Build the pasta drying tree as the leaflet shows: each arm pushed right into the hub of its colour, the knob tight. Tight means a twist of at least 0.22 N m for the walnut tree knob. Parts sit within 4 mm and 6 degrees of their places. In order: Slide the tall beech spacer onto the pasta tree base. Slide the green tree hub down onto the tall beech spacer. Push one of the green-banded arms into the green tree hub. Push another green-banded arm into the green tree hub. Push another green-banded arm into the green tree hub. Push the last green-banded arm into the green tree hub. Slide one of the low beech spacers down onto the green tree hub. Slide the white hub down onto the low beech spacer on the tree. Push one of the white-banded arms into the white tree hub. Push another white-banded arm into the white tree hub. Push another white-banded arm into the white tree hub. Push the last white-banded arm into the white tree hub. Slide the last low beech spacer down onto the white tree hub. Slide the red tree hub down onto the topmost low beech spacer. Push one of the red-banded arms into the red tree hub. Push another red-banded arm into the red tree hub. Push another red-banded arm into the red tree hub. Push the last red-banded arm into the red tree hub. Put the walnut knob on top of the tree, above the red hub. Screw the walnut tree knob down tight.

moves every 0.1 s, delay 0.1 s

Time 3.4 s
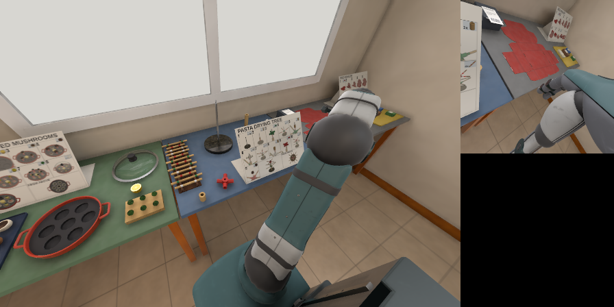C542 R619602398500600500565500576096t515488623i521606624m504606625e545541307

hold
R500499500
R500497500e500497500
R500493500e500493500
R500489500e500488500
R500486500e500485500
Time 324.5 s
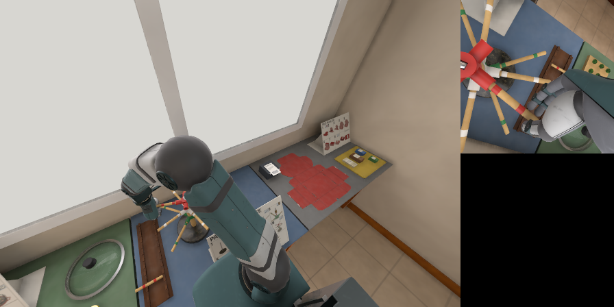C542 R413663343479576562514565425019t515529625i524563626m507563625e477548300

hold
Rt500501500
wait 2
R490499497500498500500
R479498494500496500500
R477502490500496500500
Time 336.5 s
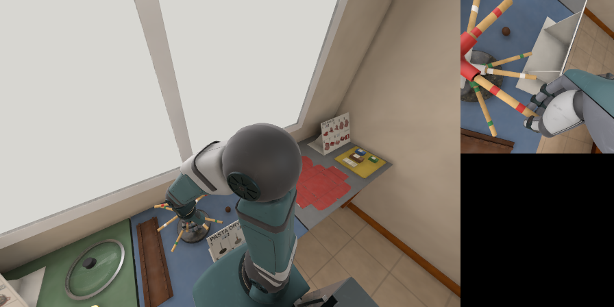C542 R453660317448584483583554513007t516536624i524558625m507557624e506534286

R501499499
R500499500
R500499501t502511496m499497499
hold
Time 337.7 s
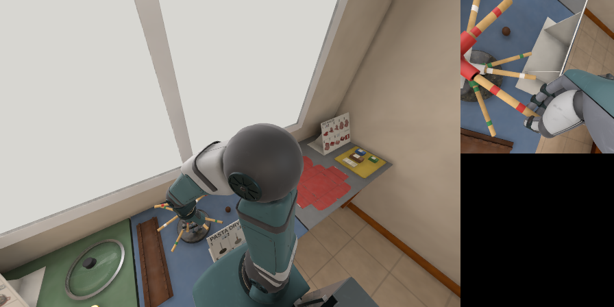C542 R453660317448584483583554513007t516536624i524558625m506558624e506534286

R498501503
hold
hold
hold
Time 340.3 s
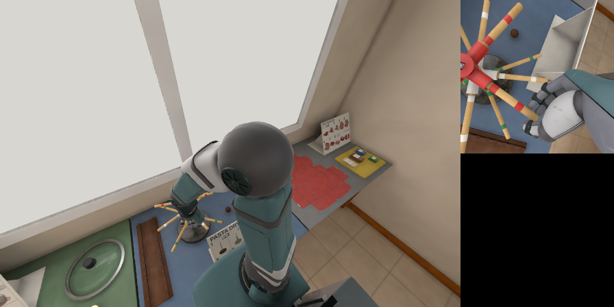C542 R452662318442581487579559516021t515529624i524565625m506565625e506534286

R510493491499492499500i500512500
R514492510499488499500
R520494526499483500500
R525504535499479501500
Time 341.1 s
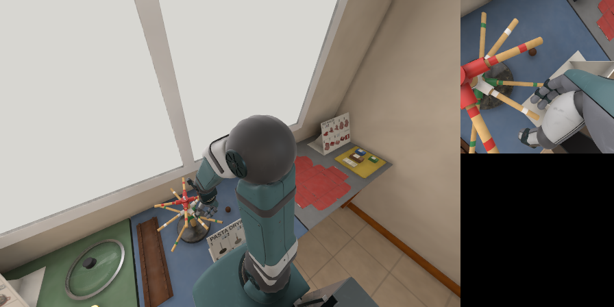C542 R468670336454580462559560555045t515517624i524577625m506577625e506536298

R527547537513475504500
R527547536516474502500
R527547536518474500500
R528547537520474498500
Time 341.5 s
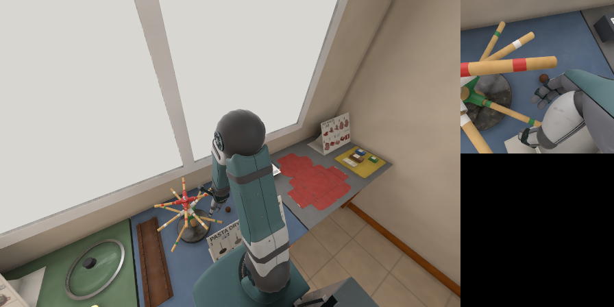C542 R477687348464585462535550579045t515517624i524577625m506577625e502543315

R527546537520474495500
R526546538519475493500
R525546538517476491500
R523545536514478489500
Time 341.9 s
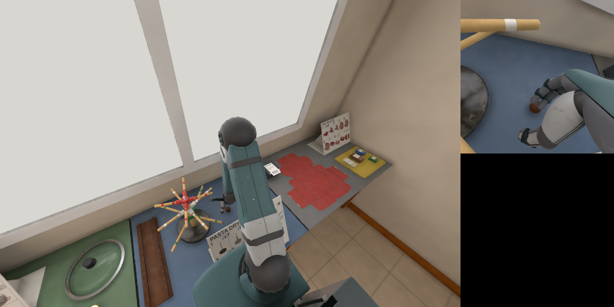C542 R489708366485596477501523597045t515517624i524577625m506577625e502564341

R520542534511480489500
R514533526507485491500
R509523518504490494500
R506511509
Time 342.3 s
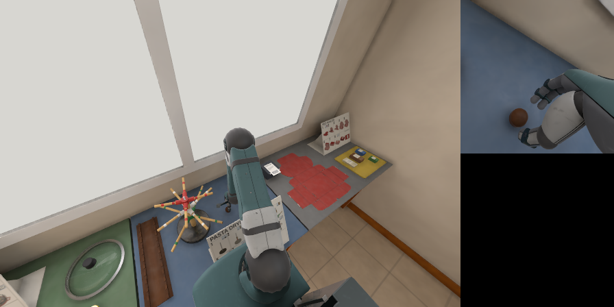C542 R495722377502599485481515597045t515517624i524577625m506577625e505578351

R503504503501499499500
hold
hold
R497508499500499500500
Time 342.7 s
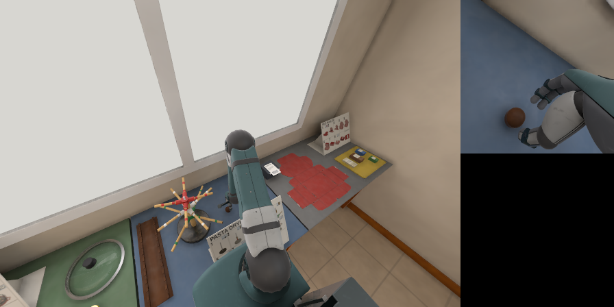C542 R496723378503599486481514597045t515517624i524577625m506577625e505579352

R494516498500498500500
R493520497500498500500
R495519498
R498517499
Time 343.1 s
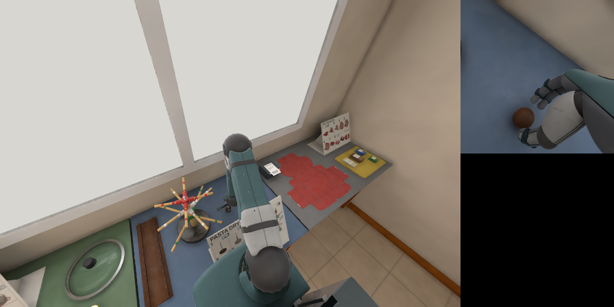C542 R494729377503599486478514597045t515517624i524577625m506577625e503584354

R500515500
R500509500
hold
hold
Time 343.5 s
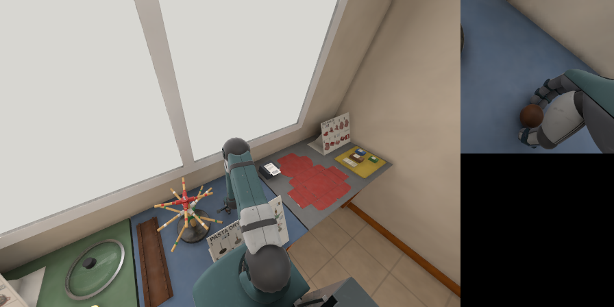C542 R494734377503599486478514597045t515517624i524577625m506577625e502590356

Rt500505500i500495500m500496500
hold
Ri500495500m500496500
Rt500503500i500495500m500496500
Rt500503500i500495500m500496500
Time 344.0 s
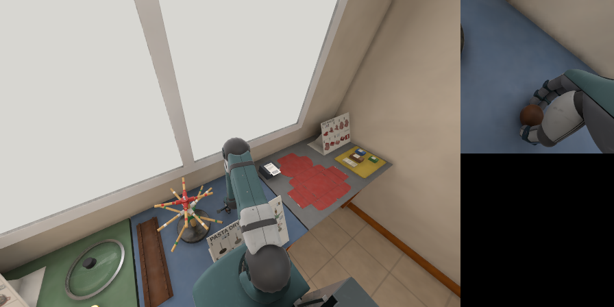C542 R494734377503599486478514597034t515522624i524570625m506572625e502590356

Ri500495500m500496500
Rt500498500i500501500m500496500
Rt500499500i500499500m500501500
Rt501509498i499495499m500498499
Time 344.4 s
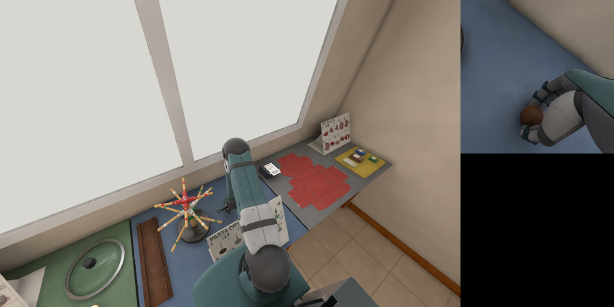C542 R494734377503599486478514597033t515521624i524569625m506569625e502590356

Rt501518497i499491498m500494498
Rt501514497i499493498m500495498
R500498500t501514497i499491498m500493498
R499487500501499500500
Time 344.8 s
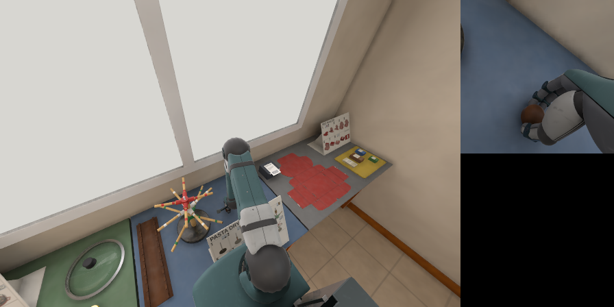C542 R494734377503599486478514597027t515526624i524567625m506568624e502590356

R498473498t501516496i498490497m500491497
R496457495503498500500i498489497
R492447492504497501500t501519495m500490497
R489441495504496501500t502520494i498488497
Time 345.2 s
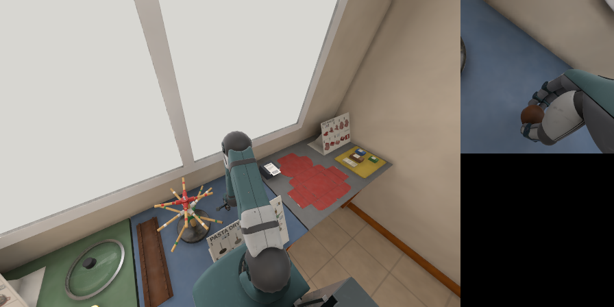C542 R492718375503600491475510596026t515525624i524566625m506568624e502575349

R488439500503497501500t502523493i498487496m499489496
R487438505502497500500
R485439507500497500500
R482440507499496500500m500489496
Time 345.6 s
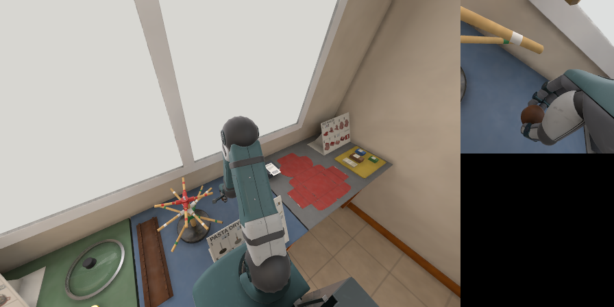C542 R487693377502600494471506595026t515526624i524566625m506567625e504554332

R479440506498496500500
R474442502498494500500
R469444497498492499500
R463449490497490499500
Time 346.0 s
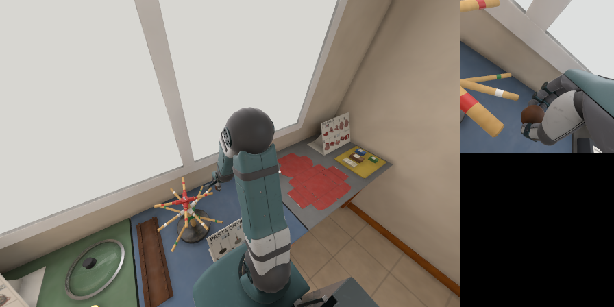C542 R477669378504600492463509592026t515526624i524566625m506567625e507540312

R458455482497489499500
R455462474498488500500
R453469468498486500500
R451477463498485499500
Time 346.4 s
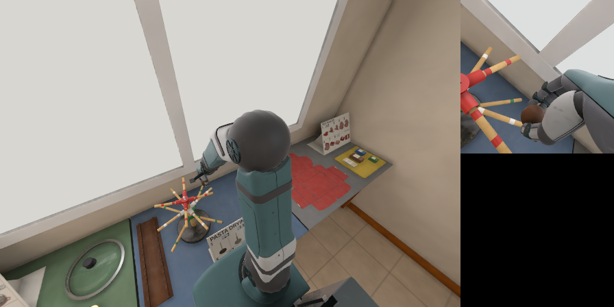C542 R460653368506599491448511584026t515526624i524566625m506567625e508535297

R452484461498485499500
R458491463499487500500
R467499469499489500500
R478507480
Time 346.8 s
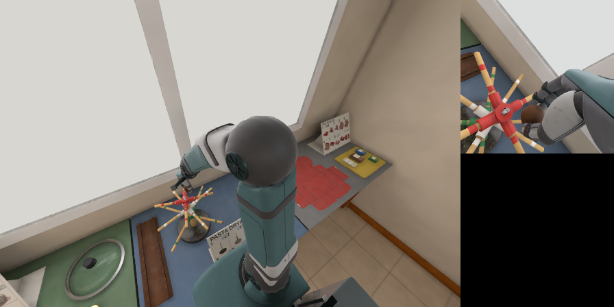C542 R445648355510599491433513573026t515526624i524566625m506567625e507534292

R488513490499497500500
R494510495
hold
R499500498
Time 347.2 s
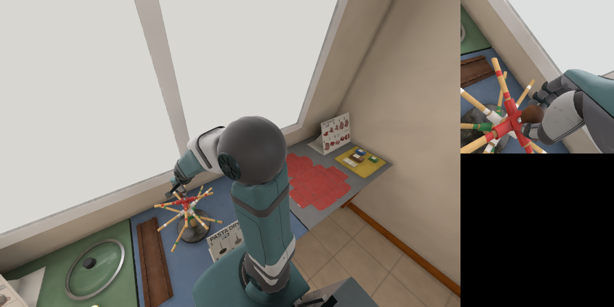C542 R442651352510599490431514571026t515526624i524566625m506567625e504535293

hold
hold
hold
R500503500
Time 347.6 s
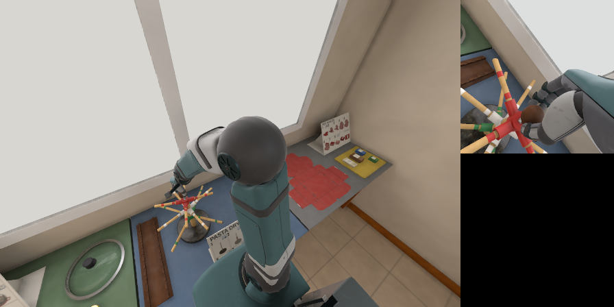C542 R442652352510599490431514571026t515526624i524566625m506567625e504535293

R500507500
R500509500
R500508500
hold
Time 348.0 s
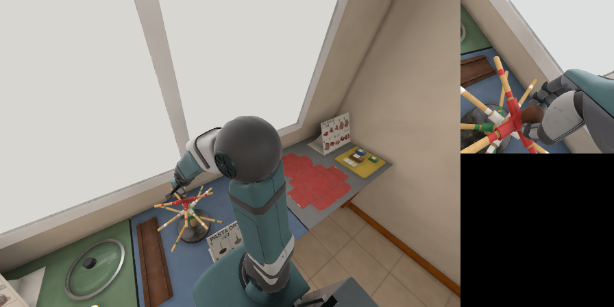C542 R441654352510599490431514571026t515526624i524566625m506567624e503536295

hold
hold
hold
R501504500
R501507500t500517495i499491497m500492497
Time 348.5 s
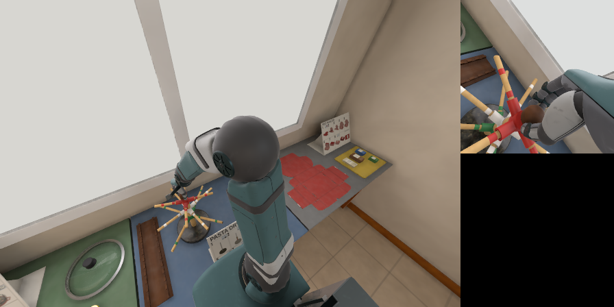C542 R441655352510599490431514571026t515526624i524566625m506567624e502536296

R500506499t500506499i500497499m500497499
R500503499t500499500i500501500m500501500
Rt500497500i499503500m500503500
Rt501495500i499505500m500505500
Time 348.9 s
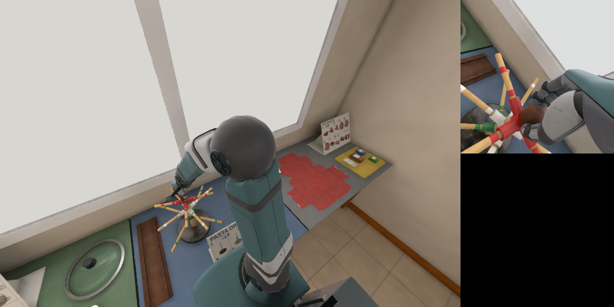C542 R441657352510599490431514571029t515524624i524567625m506569625e501536296

Rt501492500i500510500m500508500
Ri500508500m500505500
Rt500497500i500504500
hold
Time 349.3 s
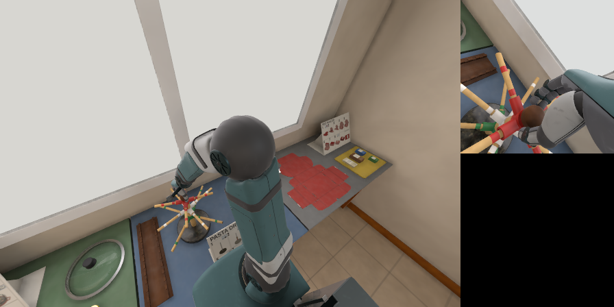C542 R442657352510599490431514571045t516517624i524577625m506576625e501536297

hold
R499497500501494496500t500501500
R498496500501485491500
R497497499501474485500
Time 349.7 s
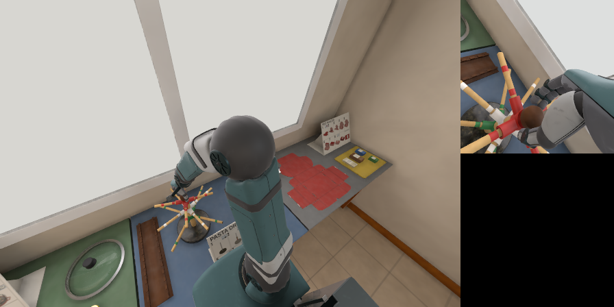C542 R441656352516598492425518564044t515517624i524576625m506576625e501537297

R496499498501465480500
R496500497500458479500
R496500497498456479500
R497500497497455481500
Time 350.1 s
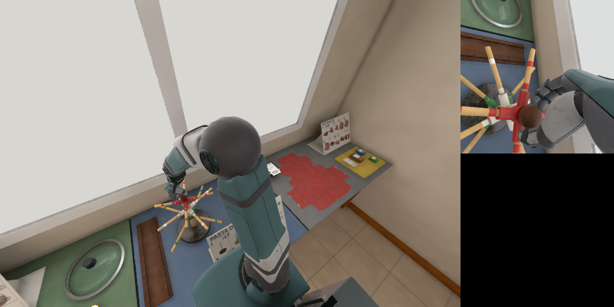C542 R441656352541591507411538524044t516517624i524576625m506576625e497538299

R498500497496455483500
R500500497495454485500
R501499497494453487500
R502500497496453491500
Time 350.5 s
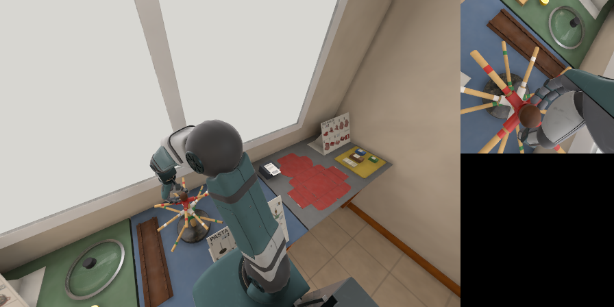C542 R441655352548581535431559458044t516517624i524576625m506576625e489542303

R504501497498452495500
R505501497499452498500
R506501497500452499500
R506501498500451500500
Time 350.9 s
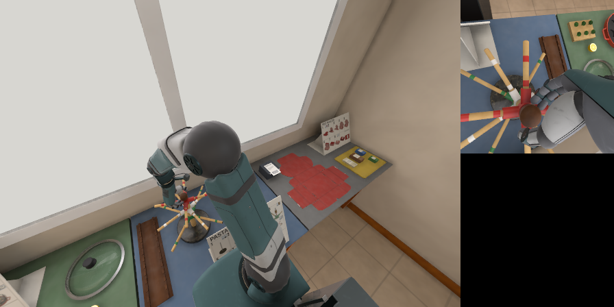C542 R442655351523580555469560426044t516517624i524576625m506576625e489542302

R506501499500451500500
R506500501500452500500
R506501502500453500500
R504501502500461500500
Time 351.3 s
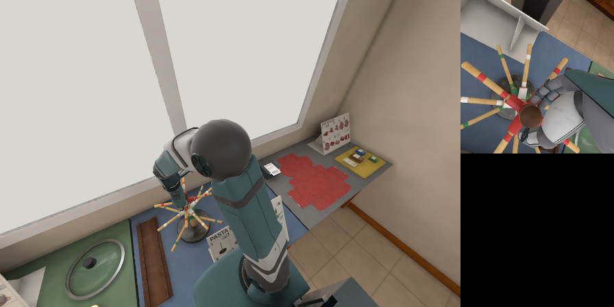C542 R442656351477580556530560426044t516517624i524576625m506576625e494539299

R503501501500472500500t500505500i500495500m501496500
R501500501500485500500
Ri500495500m500496500
Rt500503500i500495500m500496500
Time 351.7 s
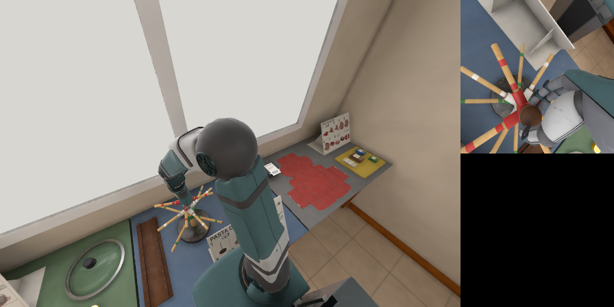C542 R443656351463580548548560436036t516522624i524572625m507573625e495539299

Rt499503500i500501500m500501500
Rt499503500i500501500
R500500500500501500500t499500500i500498500m500499500
R499500499500509500500t500503499i499494499m500496499
R498500499500519500500t501507499i499493499m500495499
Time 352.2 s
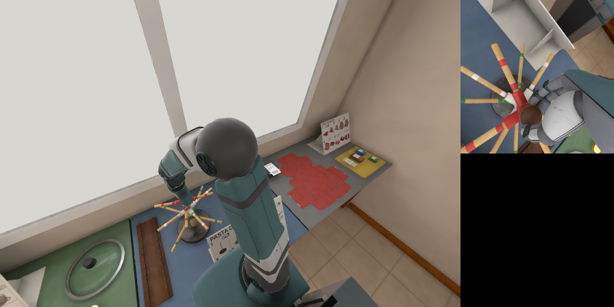C542 R443656351464580549547560436034t515523624i524572626m507573625e495539299

R496500499500533500500t501509498i499493499m500495499
R494500498500545500500
R493500499500551500500t502508498m499495499
R493500501500553500500
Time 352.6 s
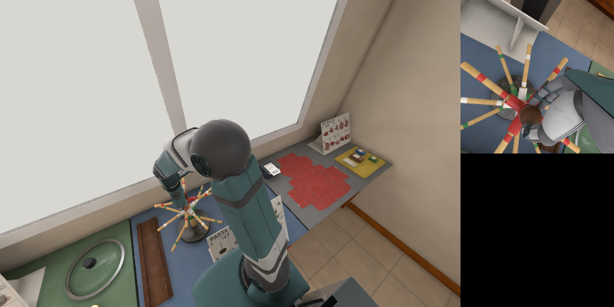C542 R442656351499580560502560420032t515524624i524570626m507571625e492540300

R493500502500554500500
R493500503500556500500
R494500505500556500500
R495500506500557500500
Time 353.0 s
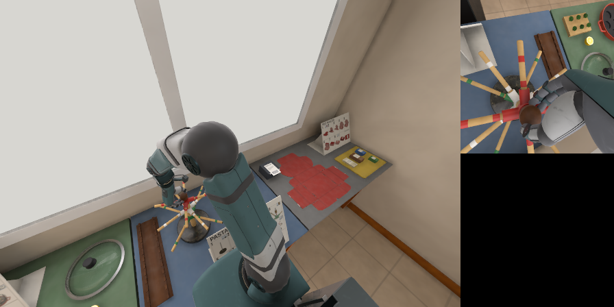C542 R441656352542580543445560442031t516524624i524570626m506571625e487543304

R496500507500558500500
R498500507501559501500
R499500508501559501500
R501500508500560500500
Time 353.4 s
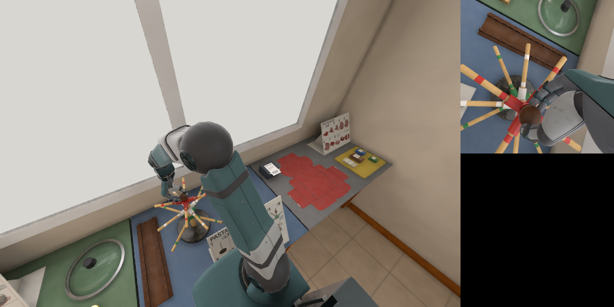C542 R441656352560580505420560494031t516524624i524570626m506571625e486545307

R502500508500560500500
R504500507500560500500
R505499505501559501500
R506499504501559500500
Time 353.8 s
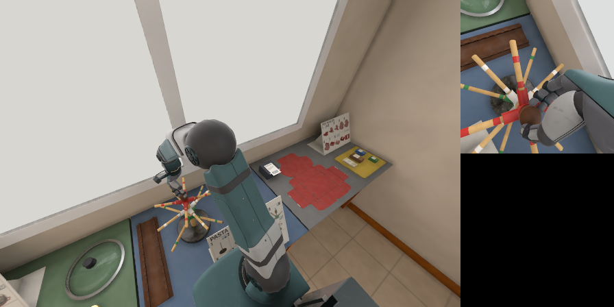C542 R441656353538580453449560562031t516524624i524570626m506570625e489545310

R507499503500559500500
R508500502500558500500
R507500500500557500500
R507500498500556500500
